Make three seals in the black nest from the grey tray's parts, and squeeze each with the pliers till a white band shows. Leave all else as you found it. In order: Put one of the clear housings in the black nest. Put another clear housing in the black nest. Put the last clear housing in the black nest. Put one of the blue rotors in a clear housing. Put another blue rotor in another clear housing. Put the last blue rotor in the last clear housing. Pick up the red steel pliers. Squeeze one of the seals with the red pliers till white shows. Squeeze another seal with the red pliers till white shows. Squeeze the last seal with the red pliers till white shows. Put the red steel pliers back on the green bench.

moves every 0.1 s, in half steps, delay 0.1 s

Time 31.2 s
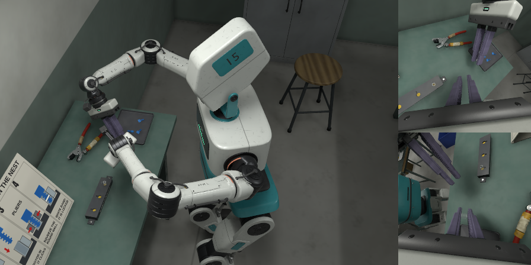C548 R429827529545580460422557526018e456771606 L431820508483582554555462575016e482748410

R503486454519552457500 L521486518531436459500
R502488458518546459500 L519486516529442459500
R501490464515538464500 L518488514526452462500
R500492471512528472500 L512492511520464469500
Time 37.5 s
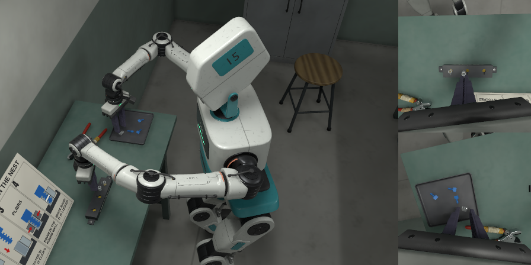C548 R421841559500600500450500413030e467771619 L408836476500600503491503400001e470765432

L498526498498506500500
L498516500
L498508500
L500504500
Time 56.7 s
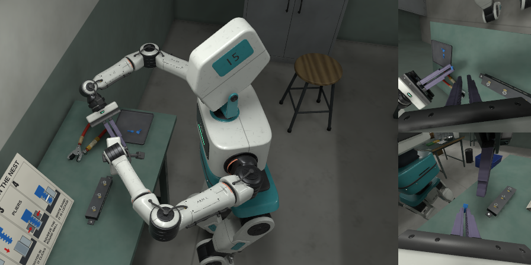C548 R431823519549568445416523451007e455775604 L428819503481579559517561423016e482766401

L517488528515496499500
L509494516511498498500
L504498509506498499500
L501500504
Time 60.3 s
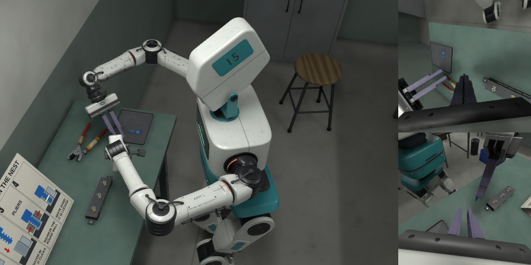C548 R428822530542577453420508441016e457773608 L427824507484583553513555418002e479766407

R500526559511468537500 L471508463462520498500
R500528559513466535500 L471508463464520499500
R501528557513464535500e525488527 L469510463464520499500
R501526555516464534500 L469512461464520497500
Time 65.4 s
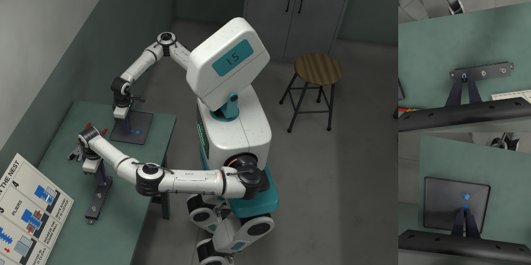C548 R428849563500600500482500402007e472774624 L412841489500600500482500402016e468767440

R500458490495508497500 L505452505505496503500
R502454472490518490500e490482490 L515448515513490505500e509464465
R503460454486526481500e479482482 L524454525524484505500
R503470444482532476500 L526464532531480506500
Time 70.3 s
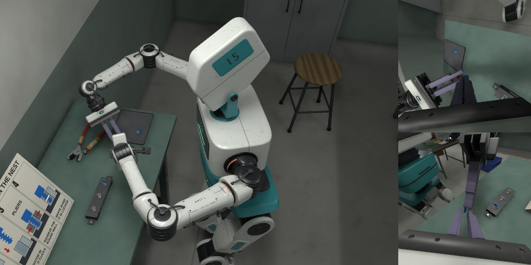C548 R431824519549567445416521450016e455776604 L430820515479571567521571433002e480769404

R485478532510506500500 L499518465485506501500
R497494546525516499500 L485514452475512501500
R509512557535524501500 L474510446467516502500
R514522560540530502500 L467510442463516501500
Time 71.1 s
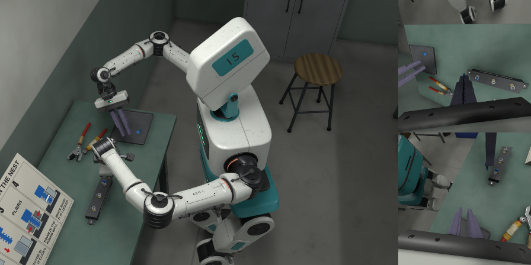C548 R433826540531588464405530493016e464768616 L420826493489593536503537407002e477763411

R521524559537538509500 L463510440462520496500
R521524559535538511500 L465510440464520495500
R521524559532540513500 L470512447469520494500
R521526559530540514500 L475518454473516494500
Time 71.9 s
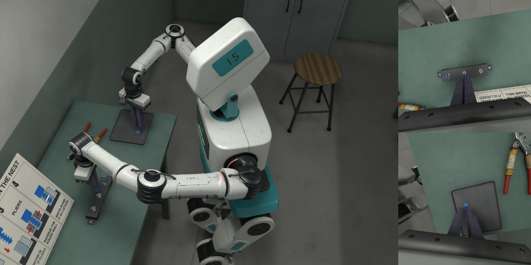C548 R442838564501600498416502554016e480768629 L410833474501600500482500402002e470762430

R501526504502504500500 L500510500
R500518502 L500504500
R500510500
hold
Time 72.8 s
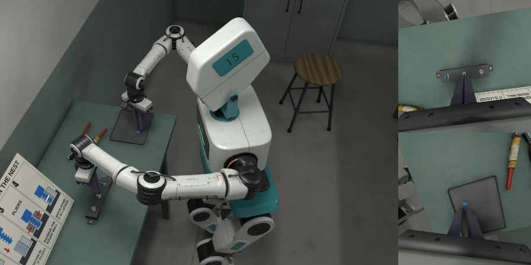C548 R442844565500600500417500556016e480770629 L410835474500600500482500402002e470764430

R500518500 L500506500
R500512500 L500506500
R500508500 L500506500
L500506500
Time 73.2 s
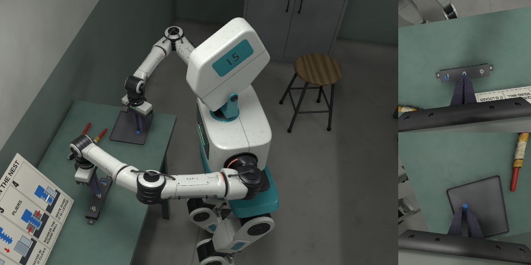C548 R442848565500600500416500555016e480771629 L409836474501600500482500402002e470764431

L500506500
L500506500
L500506500
hold
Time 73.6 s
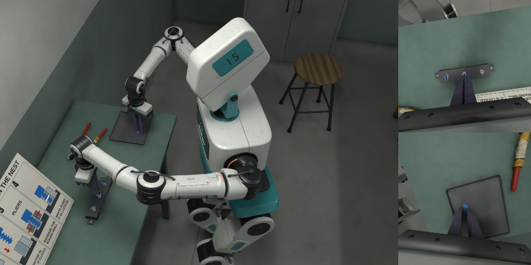C548 R442849565500600500416500555016e480771629 L409837474501600500482500402002e470765431

hold
R498500500500500500484
hold
R500500500
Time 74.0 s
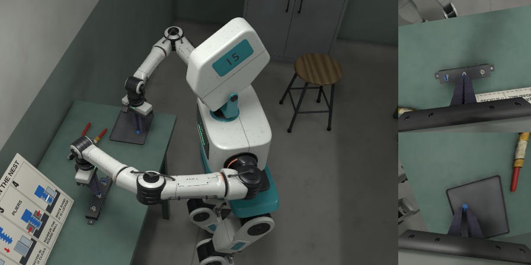C548 R442849565500600500416500555016e480771629 L409838474501600500482500402002e470765431

hold
hold
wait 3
L500506500
L500510500e502498498
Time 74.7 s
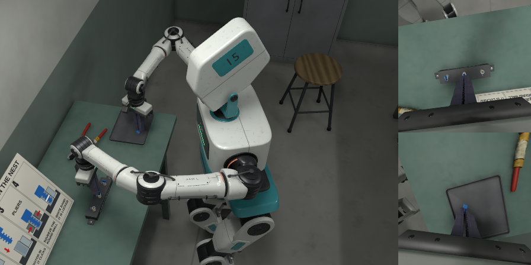C548 R442849565500600500416500555007e480771629 L409838474500600500482500402002e470765431

L500512498
L500510498
L500512500
L500512500
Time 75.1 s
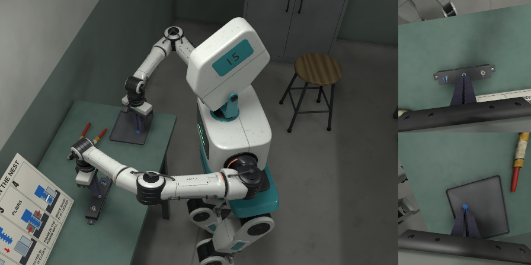C548 R442849565500600500416500555007e480771629 L409840474501600500482500402002e470765431

hold
hold
L500508500500500500515
L500508500500500500514
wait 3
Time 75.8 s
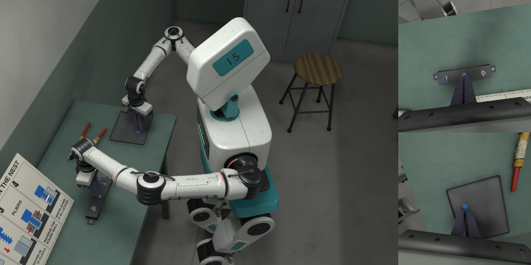C548 R442849565500600500416500555007e480771629 L409841474500600500482500402005e470766431

hold
R500490500 L500486500
R500472500 L498468500
R500458490495492497500e499482496 L504454509505498503500
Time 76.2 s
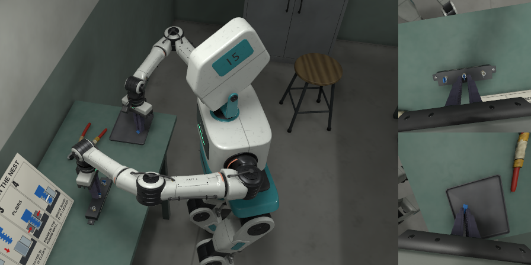C548 R442848565500600500416500555007e480771629 L409841474500600500482500402016e470766431

R496456471488480489500 L517448526515490505500
R489460453480470486500 L526452542525484507500
R485468442477464483500 L533466551531480506500
R484474438473462484500 L536472556536480505500
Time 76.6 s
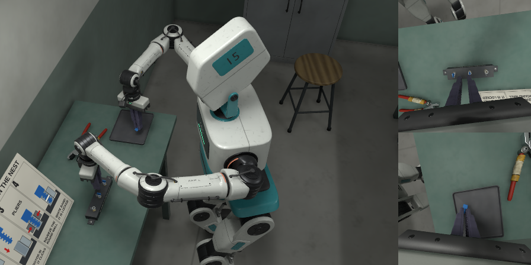C548 R441839559507599492410510543007e477767627 L412830480496599510488509401016e472760424

R484476438468462485500 L535472558536478503500
R486476438468464487500 L535474560536478503500
R486478440465464489500 L537474560538480502500
R484478438465464491500 L535474558539482500500
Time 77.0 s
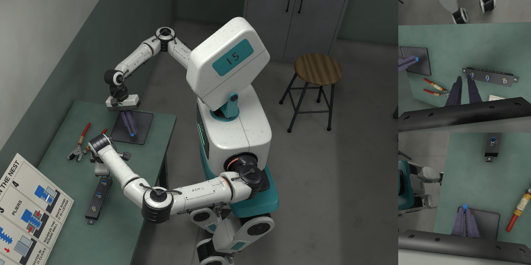C548 R438833546523594475404527512007e469767621 L420824492488593534504535406016e477761412

R484478436463466493500 L534476556539482500500e520514461
R484476436462468494500 L530476553535484499500
R486476438462468496500 L525478546531486498500
R487480442464472497500e474514466 L519484536525490497500
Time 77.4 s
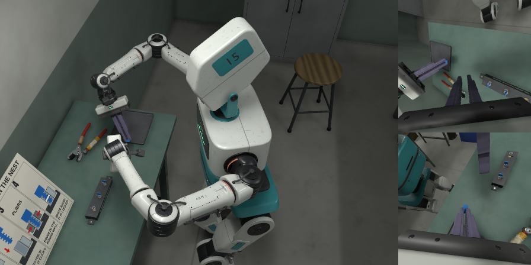C548 R434828532538583458408531478007e461770613 L428819504482581556516559421016e481764404

R489484451468478498500 L514490523517494497500
R491484464476484499500 L509494514511496498500
R495490475482490500500 L507494507508498500500
R497494483487494502500 L504498503
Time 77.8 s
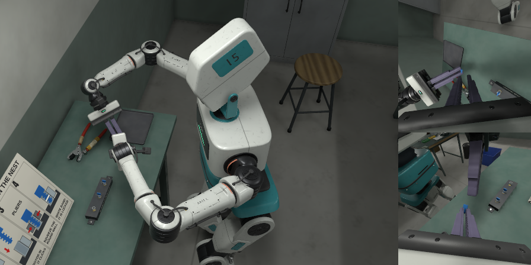C548 R432824521548571448414525455007e456773606 L431816510479572566521569431016e483766401

R498496489494496501500
R499498496496498499500
L500500500
R500500500500500500500
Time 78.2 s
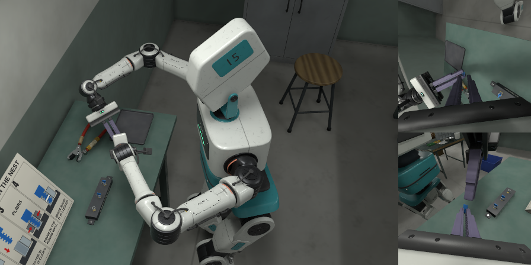C548 R431823518550567445416522451007e455775604 L431816511479571567521571432016e483767400

R500500500
hold
L499504506
L497512516
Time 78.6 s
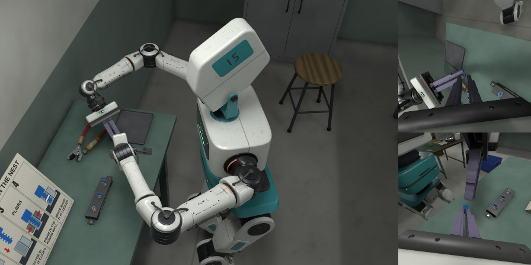C548 R431823518550567445416522451007e455775604 L431816511479571567521571432016e483767400

L496518520
L494516517
L496512511
L496508507
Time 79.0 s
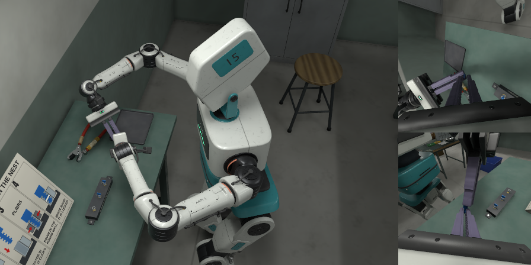C548 R431823518550567445416522451007e455775604 L430819514479571567521570432016e481768403

L497506504
hold
hold
L500498500500498500484
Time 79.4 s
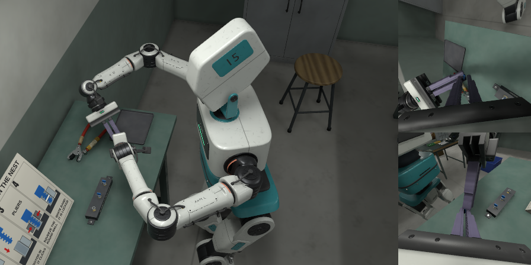C548 R431823518550567445416522451007e455775604 L430820515479571567521570432016e480769404

hold
hold
hold
hold
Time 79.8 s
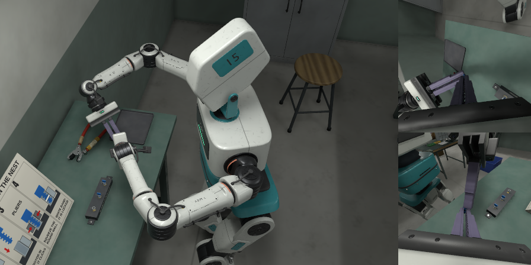C548 R431823518550567445416522451007e455775604 L430820515479571567522570432003e480768404

hold
R500500500500500500514
R500500500500500500509
hold
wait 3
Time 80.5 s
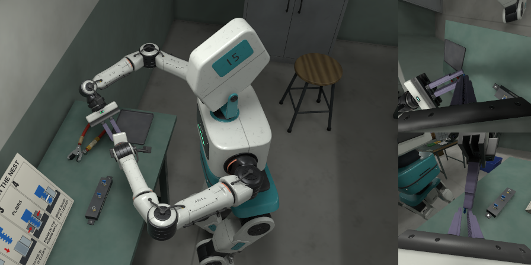C548 R431823518550567445416522451016e455775604 L430820515479571567522570433002e480768404

R495494505 L502506492498502500500
R485480515 L505514476494504501500
R469480524507502504500 L497518456485506501500e509492487
R453494531517506506500 L482516439475510503500e502480500
R440510537527512509500 L468512426467514502500e496476511
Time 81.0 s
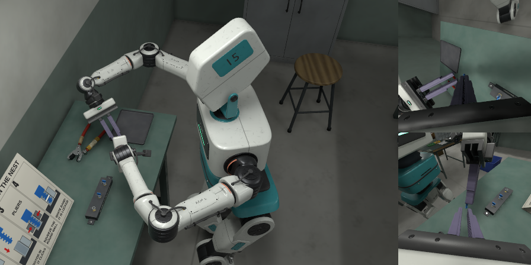C548 R428820521549569446415522452016e454773604 L430822510480574564520567428002e481768402

R433522538532516513500 L461512421463518501500
R431526537534516513514 L460510416461520500500
R428528534534518515500 L460508414462520498500
R428530534533518517500 L458508412462520498500
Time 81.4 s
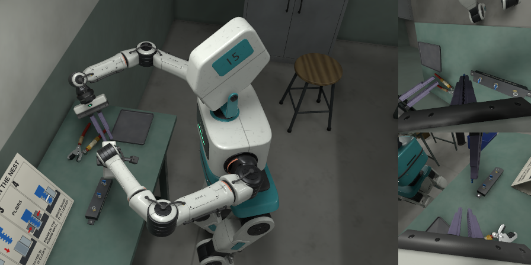C548 R414824529538583458409524466016e452768598 L422825493486588545508546412002e480764406

R430530535533518519500 L458510414462520496500
R430530535531520518500 L460510414462520496500
R427528536531520518500 L458512414464522495500
R428526534531520520500 L461514421467520493500
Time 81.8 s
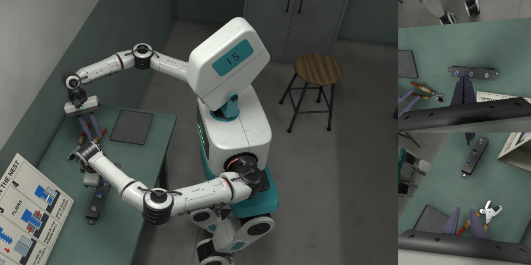C548 R398830537522594476403519485030e449766590 L413827474494598520494520402002e476761414

R431526531528520522500 L468522434473516494500
R439528529524518521500 L480526457480510498500
R448528524519516518500 L492530480490504500500
R464528515512510513500 L497526493
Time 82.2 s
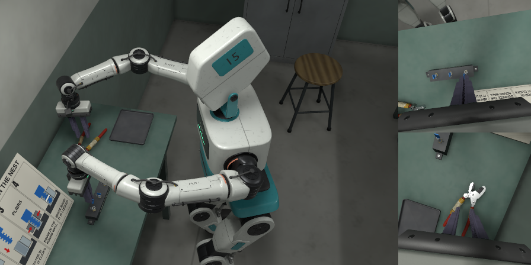C548 R383836544506600494400506502030e446765582 L407831460500600501483501402002e472762423

R484528507507504505500 L500518500
R495524503 L502508500
R500516500 L502504500
R500508498
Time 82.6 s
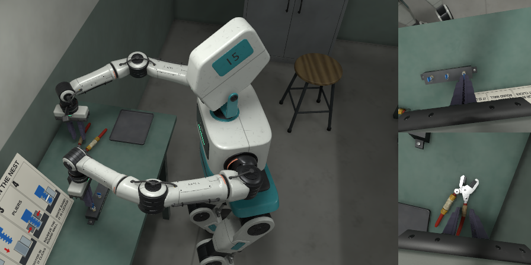C548 R379842546500600500400500507030e446768580 L407835459500600500482500402002e472764423

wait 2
R500500500
hold
L500500502
hold
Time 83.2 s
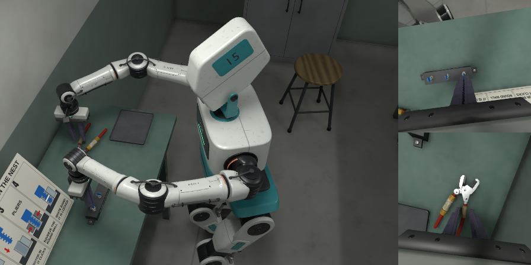C548 R379843546500600500400500507030e445768580 L407835459500600500482500402002e472764422

L500502502
L502504502
L500504502500502500500
L500506500
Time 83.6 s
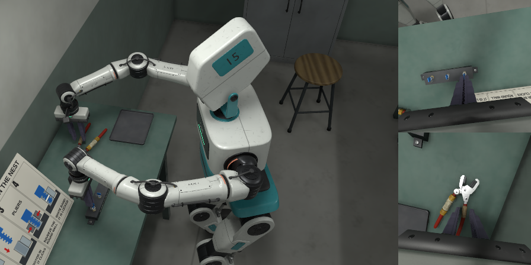C548 R379843546500600500400500507030e445768580 L407835460500600500482500402002e472764423

L500506500
L500506500
L502508500
L502508502
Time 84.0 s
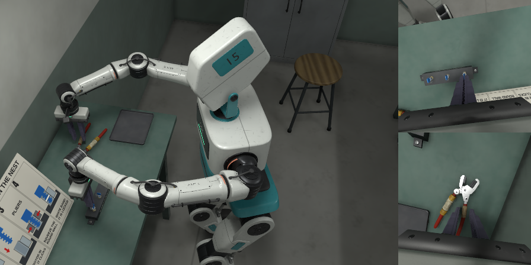C548 R379843546500600500400500507030e445768580 L407837460500600500481500402002e472765423

hold
hold
L500500500
hold
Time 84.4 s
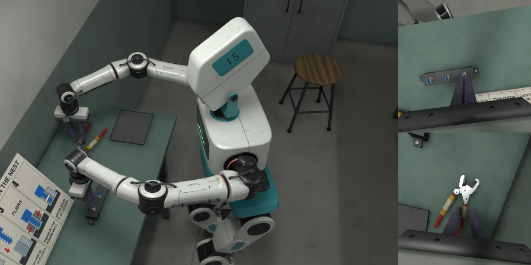C548 R379843546500600500400500507030e445768580 L407838460500600500481500402002e472765423

hold
L500506498
L498512498
L498514498
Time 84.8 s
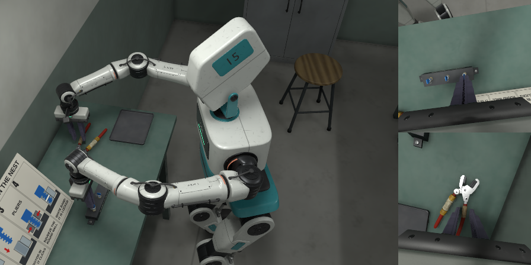C548 R379843546500600500400500507030e445768580 L407838460500600500481500402002e472765422

L500512500
L502512500
L502510500
hold
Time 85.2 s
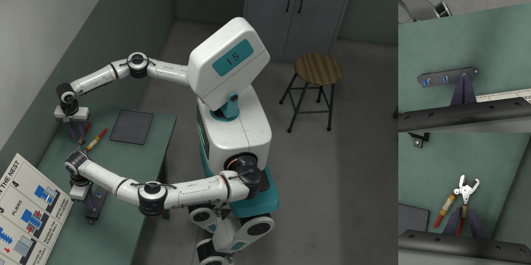C548 R379843546500600500400500507030e445768580 L407840460499600500481499402002e472767422

L500508500
hold
hold
L500508500500500498514
hold
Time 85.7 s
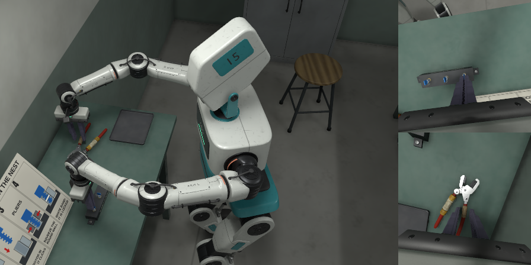C548 R379843546500600500400500507030e445768580 L407841460500600500481500402002e472767422

L502508500500500500500
hold
hold
hold
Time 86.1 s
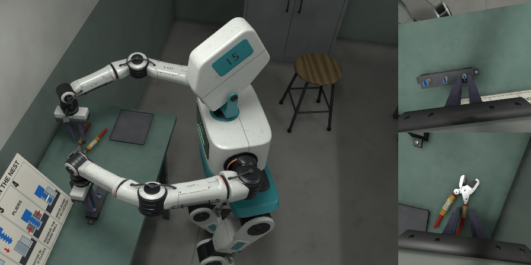C548 R379843546500600500400500507030e445768580 L407842460500600500481500402016e472767422

L500490500
L498472498
L512456492500496500500e509468487
L536454485500492500500
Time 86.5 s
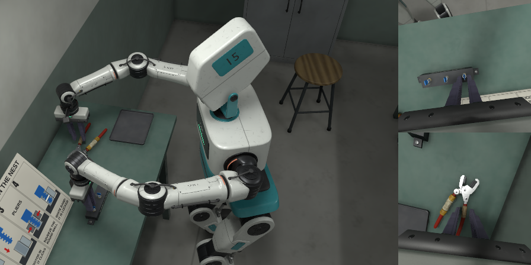C548 R379843546500600500400500507030e445768580 L407839460500600500481500402016e472766422

L562464476500488500500
L584478468500486500500
L595488464500482498500
L597490464500482498500
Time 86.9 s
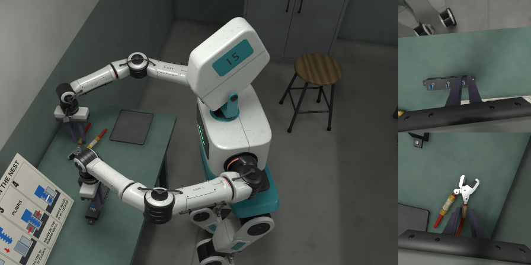C548 R379843546500600500400500507030e445768580 L419831455499600500490499401016e479758409

L595490464500482498500
L595490462500482498500e562484437
L597492462501482496540e565486442
L595492466501482496540
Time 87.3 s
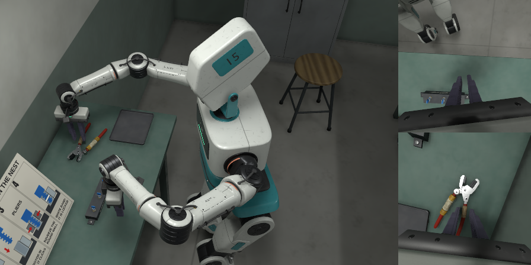C548 R379843546500600500400500507030e445768580 L440829447499600500503500400016e493755393

L586492466500482498540
L573494470500486498540
L556494477498490498540
L538494485498492498540
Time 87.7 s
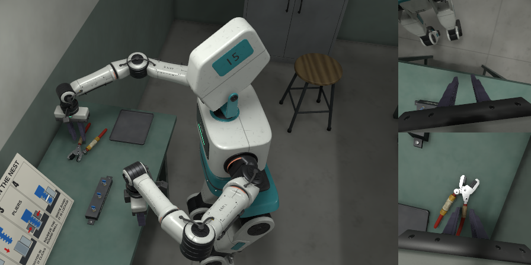C548 R379843546500600500400500507030e445768580 L459827440499600500516501401050e507754382

L524496491500494498540
L513498495500498498540
L507500497500498498540
L502500498500500498536
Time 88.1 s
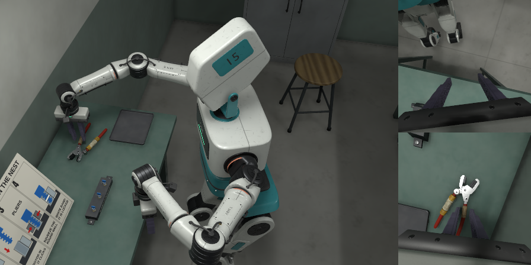C548 R379843546500600500400500507030e445768580 L465826437499600500520500402092e512755379

hold
hold
hold
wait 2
R500512500
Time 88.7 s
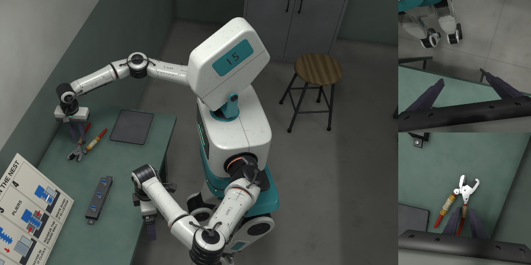C548 R379843546500600500400500507030e445768580 L465826437500600500520500402128e512755379

R502524500
R502528500
R500524502
R498516500
